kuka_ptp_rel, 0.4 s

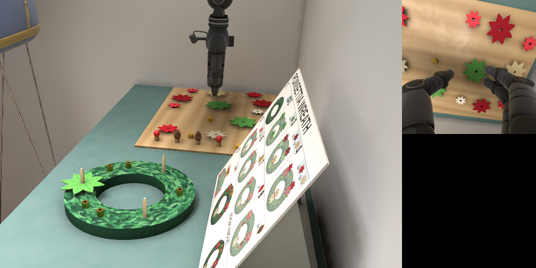R joints 99 6 -113 93 -68 8 83, 730 124 89, -1 -1 -100, -6 100 -1, 65, tips 0 -44 177, 15 43 178, -15 43 178. Torso joints 764. Base. Camera 798 -1171 476, -8 92 -40, 99 10 3

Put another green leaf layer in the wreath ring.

PTP_REL {A1 -1.44, A2 -2.62, A3 -1.01, A4 -3.97, A5 1.04, A6 0.24, A7 -2.11}
GRIP(65.0)
